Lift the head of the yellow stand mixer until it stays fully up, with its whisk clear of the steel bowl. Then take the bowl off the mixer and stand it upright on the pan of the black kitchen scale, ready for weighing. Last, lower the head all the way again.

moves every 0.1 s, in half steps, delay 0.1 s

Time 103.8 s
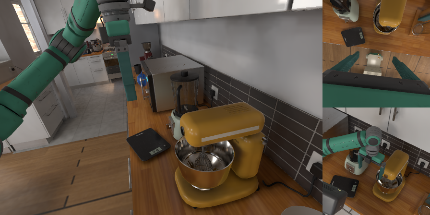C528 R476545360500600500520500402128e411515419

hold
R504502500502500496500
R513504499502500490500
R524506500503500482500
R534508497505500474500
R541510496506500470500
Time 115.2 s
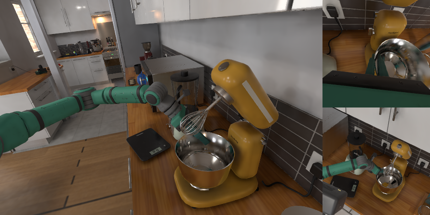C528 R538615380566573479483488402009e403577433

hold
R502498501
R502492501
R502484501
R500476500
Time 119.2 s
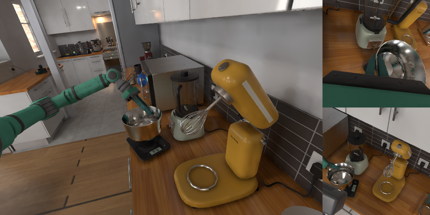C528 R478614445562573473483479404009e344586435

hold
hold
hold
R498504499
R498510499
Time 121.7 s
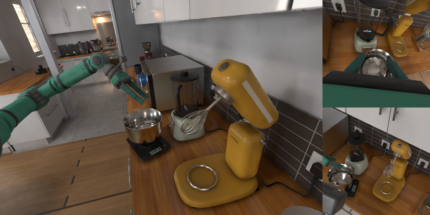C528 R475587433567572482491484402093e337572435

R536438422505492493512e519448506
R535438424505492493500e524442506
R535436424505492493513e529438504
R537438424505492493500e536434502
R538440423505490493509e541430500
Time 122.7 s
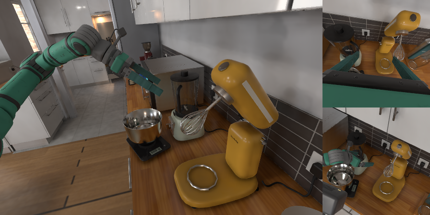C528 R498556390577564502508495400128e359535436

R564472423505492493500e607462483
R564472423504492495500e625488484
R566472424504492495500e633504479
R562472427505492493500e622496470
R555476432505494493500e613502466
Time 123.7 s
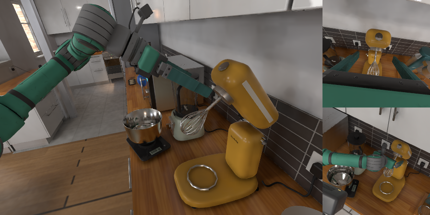C528 R524544358580558515519500402128e410525423

hold
R516502503
R534506506
R554510510
R568512514500498500500e537510485
R572510514e538508484
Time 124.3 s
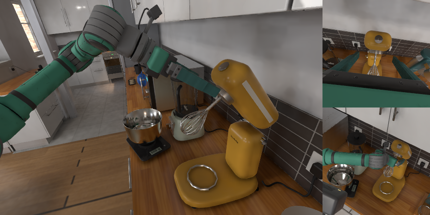C528 R531545360580558515519500402128e414527422

R569506512e535510485
R560506513e531512485
R552504510e527510488
R544502510e522508490
R534500506e517506490
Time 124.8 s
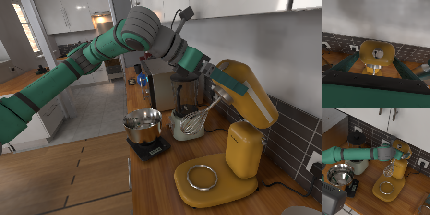C528 R549548363580558516520500402128e424529417

R524500506e511504494
R514502502
R506500501
hold
hold
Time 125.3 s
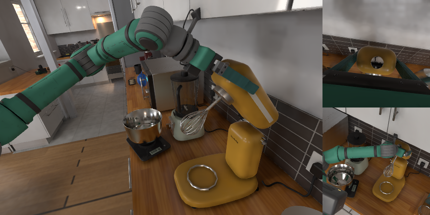C528 R555548364580558516519500402128e427530416

R500500500501500498460
R500500500500500500460
R500500500500500500460
R500500500500500500490
R497502501501500498490
R490506498501500494490
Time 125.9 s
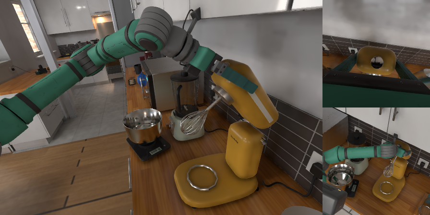C528 R555548364580557516520500402120e427530416

R479512498504500486500
R467520495505502478500
R459528493505502474500e463540536
R455536494506500472500
R455540494506502470500
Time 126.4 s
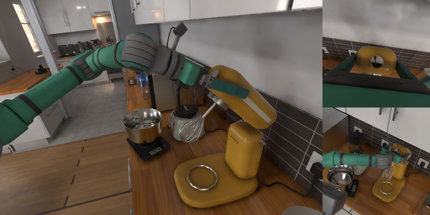C528 R548551363589542518520500402120e422537422

R457544494506502470500
R461548494506500472500e480582522
R463550495506500472500e479588517
R467552496506500472500e482598512
R471554496506502470500e477606508
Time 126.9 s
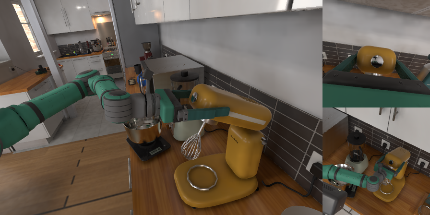C528 R537562361597511520520500402120e416559428

R473556497506500470500e478606501
R477556499506500472500e476604496
R483554499504500476500e475590492
R489546500504500480500
R494536499503500484500
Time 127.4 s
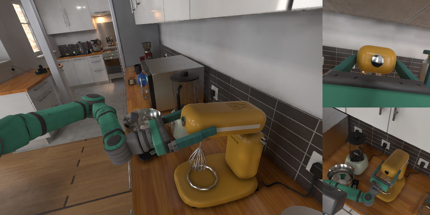C528 R530575359596480519519500402120e410588428

R496526500501500487500
R498514499501500494500
hold
R502504501501500498500
hold
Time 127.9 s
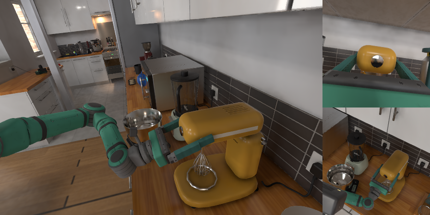C528 R528580359594472518519500402120e408596427

hold
R502502501501500498510
hold
hold
hold
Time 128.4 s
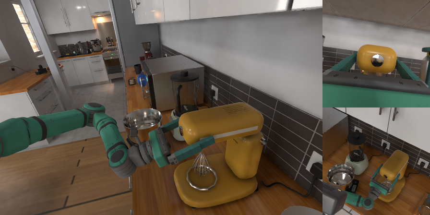C528 R529581359594472519519500402128e408597426

R499492502498500504500
R499476502498500510500
R500458500496500520500e513434514
R498442499494500530500e519400517
R492434499493500536500e517382516
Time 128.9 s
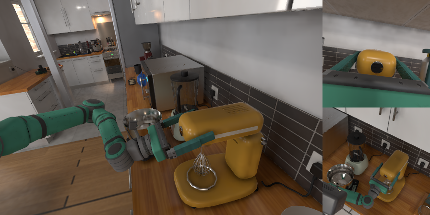C528 R528575359596479519519500402128e409590428

R486432496493500536500e510374511
R481436494493500536500e507374505
R478438495492500538500e498378499
R478448495493500532500e493398495
R483462495494500524500
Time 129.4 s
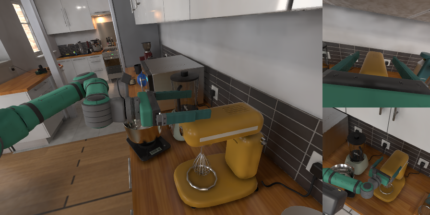C528 R524557359597514519519500402128e411556431

R491478496497500516500
hold
hold
hold
hold
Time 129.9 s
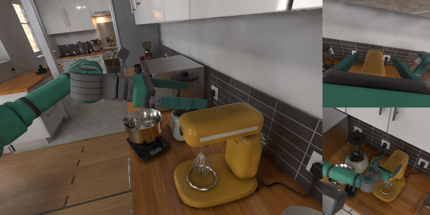C528 R522551358595526519519500402128e410545430

hold
hold
hold
hold
hold
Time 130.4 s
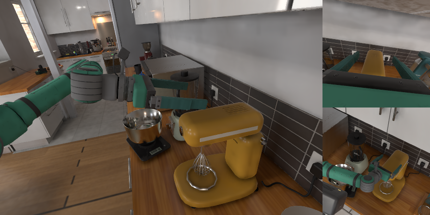C528 R522551358595526519519500402128e410546430

hold
hold
hold
hold
hold
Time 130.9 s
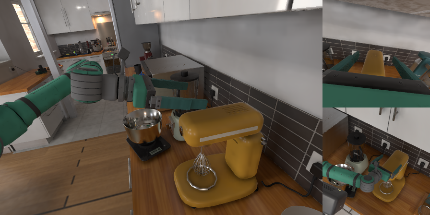C528 R522551358595526519519500402128e410546430

done
